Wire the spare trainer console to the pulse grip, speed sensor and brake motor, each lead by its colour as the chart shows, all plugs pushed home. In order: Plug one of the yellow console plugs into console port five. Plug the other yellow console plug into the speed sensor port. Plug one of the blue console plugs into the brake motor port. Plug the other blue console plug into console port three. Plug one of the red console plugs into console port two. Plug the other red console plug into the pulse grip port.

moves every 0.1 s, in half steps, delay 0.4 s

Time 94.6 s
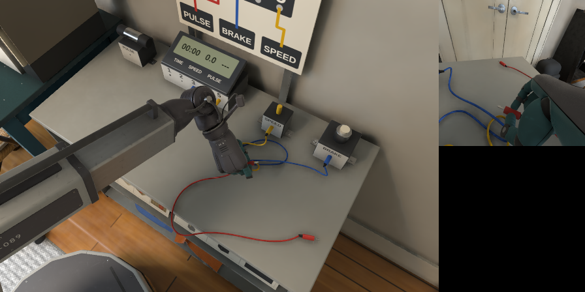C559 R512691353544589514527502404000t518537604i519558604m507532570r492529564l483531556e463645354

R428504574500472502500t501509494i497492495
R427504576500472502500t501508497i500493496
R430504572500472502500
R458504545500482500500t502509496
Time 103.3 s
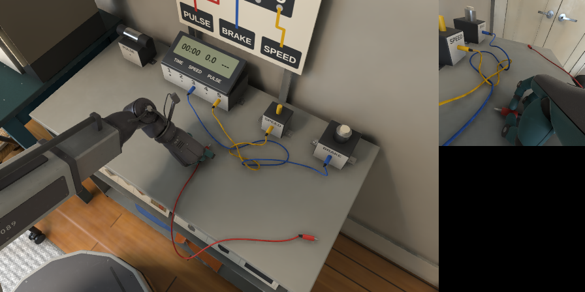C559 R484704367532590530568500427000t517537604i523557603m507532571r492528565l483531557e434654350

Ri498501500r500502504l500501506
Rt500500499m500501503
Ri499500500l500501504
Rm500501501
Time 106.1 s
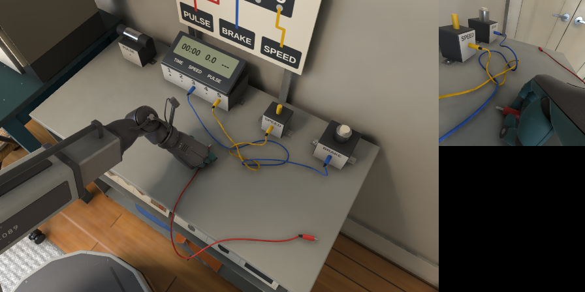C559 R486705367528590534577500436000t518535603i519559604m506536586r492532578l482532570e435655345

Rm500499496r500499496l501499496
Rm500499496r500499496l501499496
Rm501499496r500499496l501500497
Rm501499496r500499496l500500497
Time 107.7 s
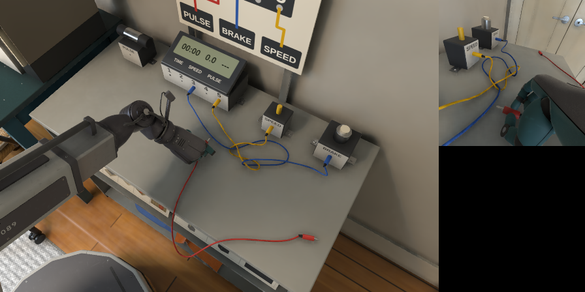C559 R483697370529588537578500438000t518537604i519558604m507532570r492528564l483531557e432649346

R450492574500492502500i501494497
R450500576498492502500t500507496i501493496
R454504576498494502500t500505497i501494497
R460508575498496502500t500507496i501493496
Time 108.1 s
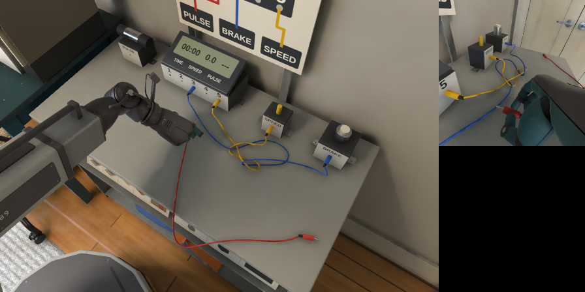C559 R473692384527588539581501442000t518537604i519558604m507532570r492528564l483531557e424645356

R466512573496496504500t501508495i502492495
R474516568496496504500i502492496
R485518555t500506496i501493497l501500500
R497516540498498502500t500505497i500495498
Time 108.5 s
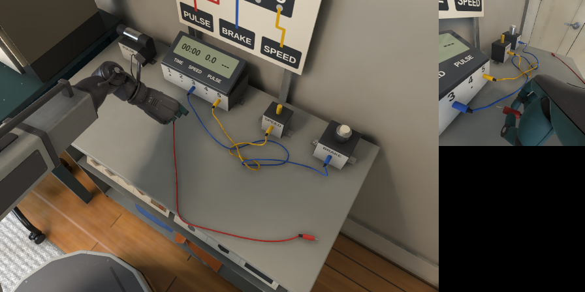C559 R463692401525589538584500445000t518537604i519558604m507532570r492528564l483531557e417645371

R502512526
R505510514i501494497
R503506506
hold
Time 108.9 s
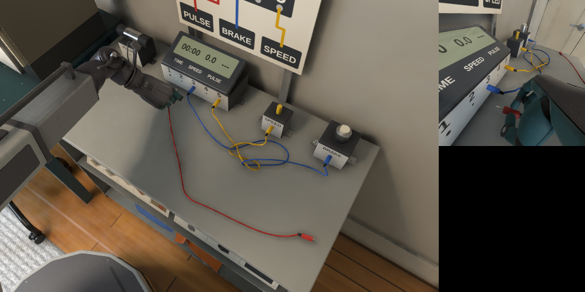C559 R459696414522591535585500447000t518537604i519558604m507532570r492528564l483531556e415648384

hold
R503500506500504500500
R507500517500508500500
R506502519500508500500
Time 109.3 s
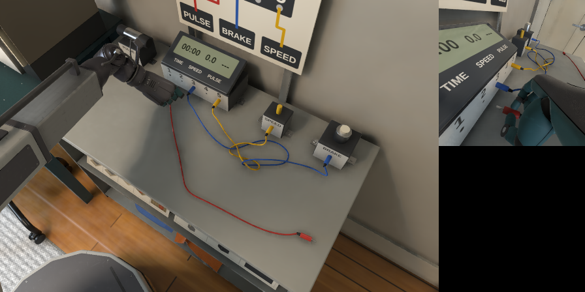C559 R460697416522591536585500447000t518537604i519558604m507532570r492528564l483531556e416649386

R505502514500508500500
R505500508
R507500507
R507502507
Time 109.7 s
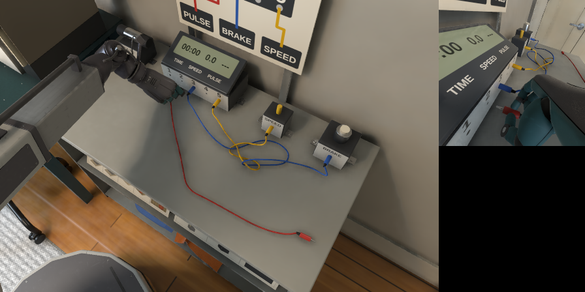C559 R461697419524591534582500443000t518537604i519558604m507532570r492528564l483531556e417649391

R505502506
R504500504
R504500504
hold
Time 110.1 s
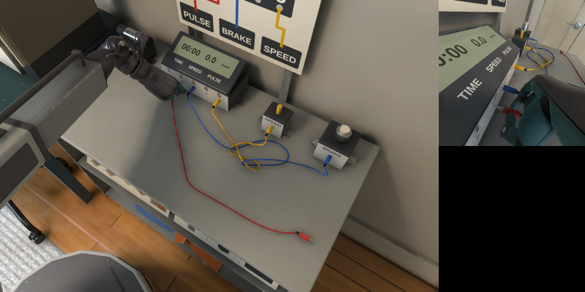C559 R462697421525591534581500441000t518537604i519558604m507532570r492528564l483531556e418649394

hold
Rt501506496i501493496r499501499
Rt501505497i501494497
Rt501506496i501493496
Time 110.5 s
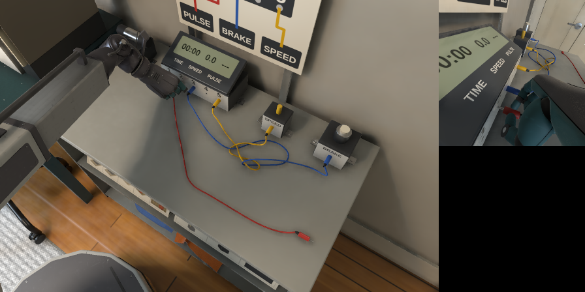C559 R463697422525591534581500442000t518537604i519558604m507532570r492528564l483531556e418649395

R502502500t501507495i502492495
R504502502t501509495i502491495
Rt501510494i502490494
R504500504t502511494i502489494
Rt502511493i502489493
hold
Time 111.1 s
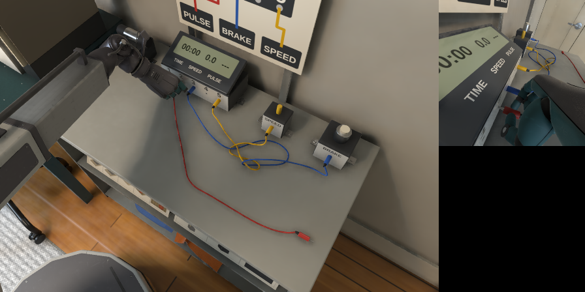C559 R463697422525591534581500442000t518537604i519558604m507532570r492529564l483531556e419649395

hold
R502502500
hold
R502502502t504517488i502485490m500501501l500500502
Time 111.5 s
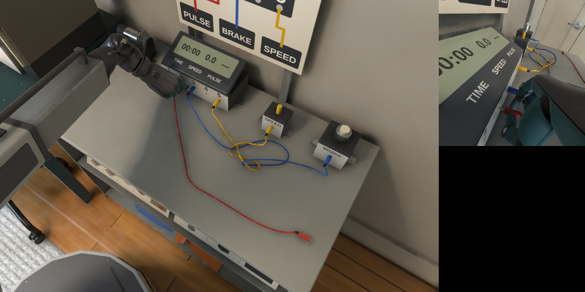C559 R463697422525591534581500442000t517537604i521557603m507532570r492529564l483531556e419649395

R504502504t504522484i503481486
R505502506t504522483l501500501
R507500509t505524482m500500499
R509502511
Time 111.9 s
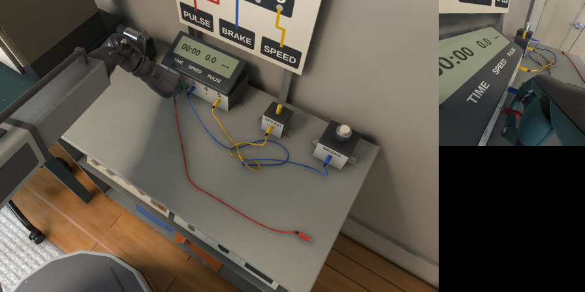C559 R463697423525591534581500442000t517537604i520556603m507532570r492529564l483531556e419649396

R509502511
R509502513
R511504515
R509504513
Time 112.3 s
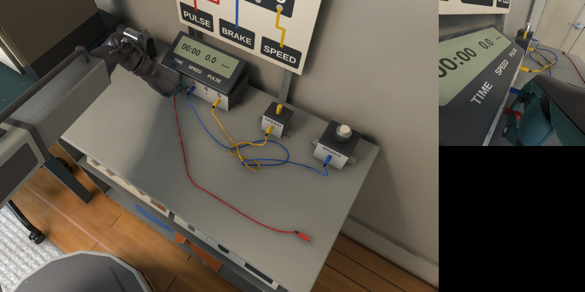C559 R464697424525591534581500441000t516537604i519556603m507533570r492529564l483531557e419649397

Rt505522483i505480484
hold
hold
R502504500
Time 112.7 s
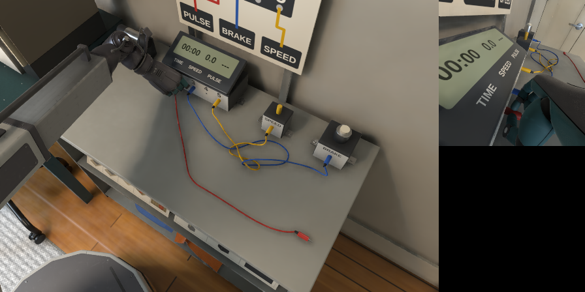C559 R464696425525591534581500441000t516538604i519556603m507533570r492529564l483531557e420649398

R499504494
R499504494
hold
hold
Rt501513492i502489493r500500499l501500500
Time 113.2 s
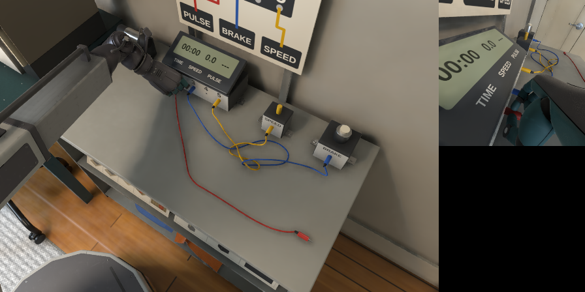C559 R464696424525591534581500442000t517537605i519556603m507533570r492529564l483531557e420649397

Rt499500500i500501500r500499500l499500500
Rt500499500r499500500l500500501
Rr500501500l501500500
Rt500499499i499500500r500501500l501500500
Rt500498499i499501500
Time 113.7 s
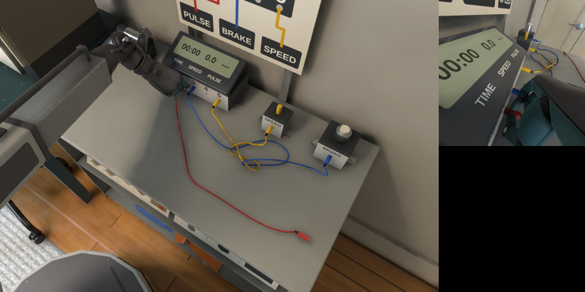C559 R464696424525591534581500442000t517537605i520556603m507533570r492529564l483531556e420649397

Rt500495500i499505501m500500501l500500501
Rt499491500i498510502m500502505r500500503l500499505
Rt501492501i499510502m500502508l500500509
Rt501497499i500505500m499502512r499501510l500500506
